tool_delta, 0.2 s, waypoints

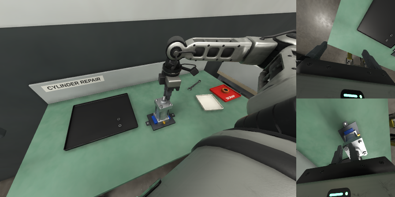R 89 319 341, 0 100 0, 11 0 -99, 21. L -409 224 77, 0 100 0, 84 0 54, 110. Base. Head -33 45. Camera 476, 0 71 71, 100 0 0

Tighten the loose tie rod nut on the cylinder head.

R500500500500500503506 L500500500 E501500
